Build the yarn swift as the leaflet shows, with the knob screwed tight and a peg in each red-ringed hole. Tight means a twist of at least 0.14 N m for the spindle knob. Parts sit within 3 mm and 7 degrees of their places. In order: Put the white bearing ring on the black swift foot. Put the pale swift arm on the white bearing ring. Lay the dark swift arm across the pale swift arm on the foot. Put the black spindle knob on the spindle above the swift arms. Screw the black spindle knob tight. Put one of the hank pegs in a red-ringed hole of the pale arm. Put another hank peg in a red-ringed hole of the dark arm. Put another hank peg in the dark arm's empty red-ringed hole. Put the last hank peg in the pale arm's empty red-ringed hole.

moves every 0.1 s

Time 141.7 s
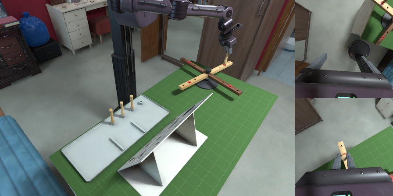C541 R630650532540591515537499407017e533572498 L595604619499600500451500413110e542529672

R497504499
R498504499
R498504499
R497505500
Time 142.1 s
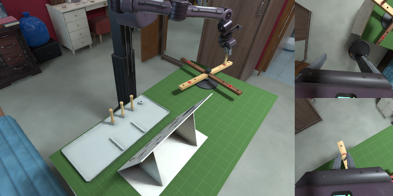C541 R630653532540591515537499407017e533573498 L595604619499600500451500413110e543529672

R497506500
R498506500
R498505499
R497503499
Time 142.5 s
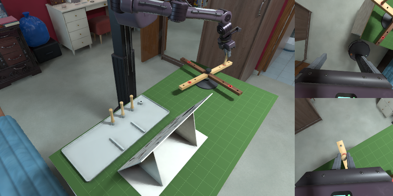C541 R630656532540591515537499407017e533575499 L595604619499600500451500413110e543529672

hold
hold
hold
R498499499500500500520
hold
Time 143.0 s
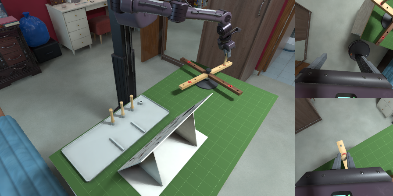C541 R630656532540591515537499407017e533575499 L595604619499600500451500413110e543529672

hold
R497499500
hold
hold
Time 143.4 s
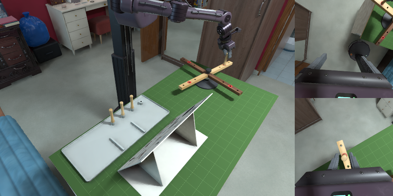C541 R630656532540591515537499407032e533575499 L595604619499600500451500413110e543529672

hold
hold
hold
hold
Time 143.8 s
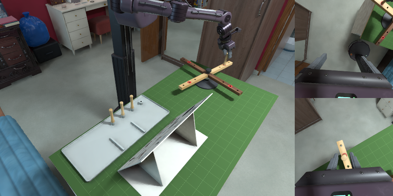C541 R630656532540591515537499407037e533575499 L595604619499600500451500413110e543529672

R497496499
R497490499
R496484498
R493480494
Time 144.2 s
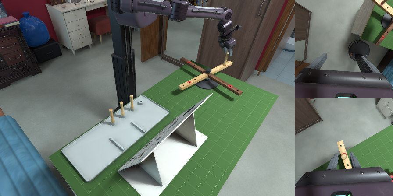C541 R630652532540591515537499407037e532573498 L595604619499600500451500413110e543529672

R486483487
R478489479e491491467
R471496471
R466501465
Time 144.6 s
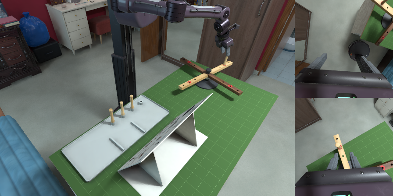C541 R620648521540590515537499407037e527569482 L595604619499600500451500413110e543529672

R464505462
R464505462
R463505463500499501500e471499465
R462505464e469498468
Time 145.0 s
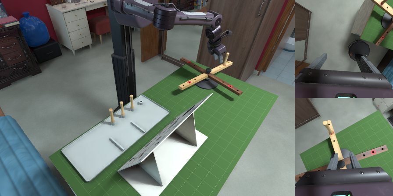C541 R604650504539591515537499407037e514570462 L595604619499600500451500413110e543529672

R460504467e465499469
R457503470e462499471
R455501472e460499474
R454500474e458499477
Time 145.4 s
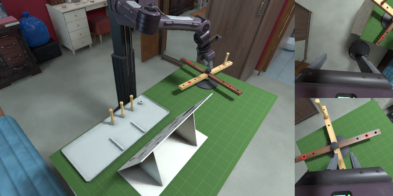C541 R585651491539591515537499407037e496569449 L595604619499600500451500413110e542529672

R452501476e454499479
R452500477500499500500e453499483
R453500477e451498486
R453500476e452497491
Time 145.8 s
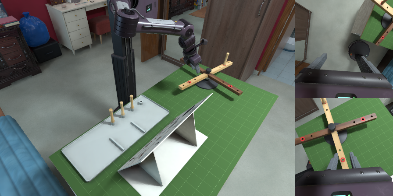C541 R564652481540591515538499408037e474569441 L595604619499600500451500413110e543529672

R452500476
R452500477
R452501477
R453501477
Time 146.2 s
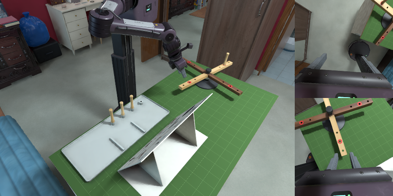C541 R543652470540591515538499408037e450568440 L594604619499600500451500413110e543529672

R453502478
R452502479
R452501479501499500500
R452502479
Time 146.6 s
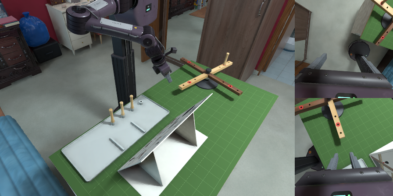C541 R522652460540590516539500408037e426567447 L594604619499600500451500413110e543529671

R451502480
R452502480e462500526
R452502480e466501529
R452502480e470499528
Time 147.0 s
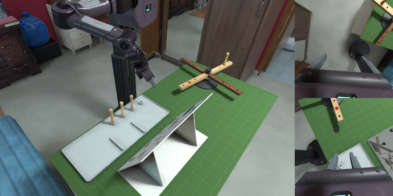C541 R501654451540590517539500408037e408567460 L594604619499600500451500413110e543529671

R452503480
R453503480
R457505482
R464508485
